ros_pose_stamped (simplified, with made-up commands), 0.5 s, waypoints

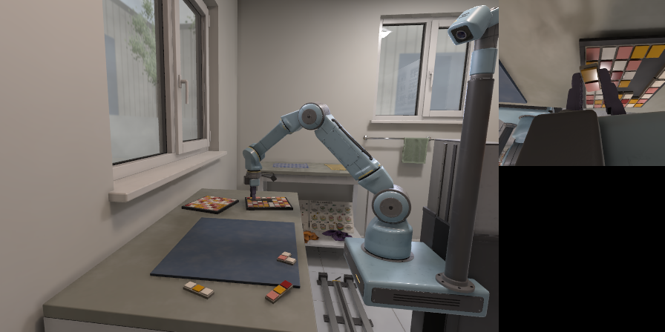R 564 -234 65, -1 0 -100, 36 -93 0, 23. Base. Camera 413 978 386, 14 -98 -15, -99 -14 1
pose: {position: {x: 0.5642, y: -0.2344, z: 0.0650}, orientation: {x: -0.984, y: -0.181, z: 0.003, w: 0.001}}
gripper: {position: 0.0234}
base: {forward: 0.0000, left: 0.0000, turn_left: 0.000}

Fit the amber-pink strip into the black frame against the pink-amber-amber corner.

pose: {position: {x: 0.5689, y: -0.3367, z: 0.0590}, orientation: {x: -0.995, y: -0.096, z: 0.002, w: 0.002}}
gripper: {position: 0.0177}
base: {forward: 0.0000, left: -0.0001, turn_left: 0.000}
